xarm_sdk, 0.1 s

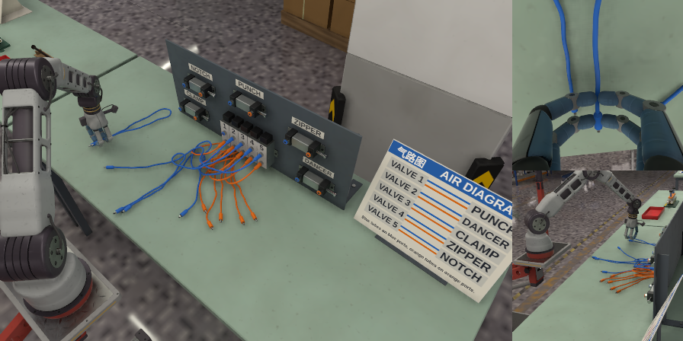R 715 452 37, -9 2 -100, -14 -99 0, 1, tips 18 -8 129, 18 9 129, -18 12 131, -18 -11 131. Base. Camera 278 -740 1089, 50 45 -74, 65 -76 -2
arm.set_servo_cartesian([714.8, 451.6, 36.9, -179.9, 5.4, -8.3])
arm.set_gripper_position(6)
arm.move_thumb(18.2, -8.3, 129.3)
arm.move_index(18.4, 8.5, 128.9)
arm.move_middle(-18.4, 11.7, 130.7)
arm.move_ring(-18.4, -11.2, 130.6)
base.move(0.0, 0.0, 0.0)

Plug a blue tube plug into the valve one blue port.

arm.set_servo_cartesian([715.7, 449.8, 38.9, -179.9, 5.4, -7.3])
arm.set_gripper_position(4)
arm.move_thumb(18.2, 2.2, 122.3)
arm.move_index(18.4, -7.5, 118.9)
arm.move_middle(-18.4, -8.8, 117.7)
arm.move_ring(-18.4, 8.8, 117.6)
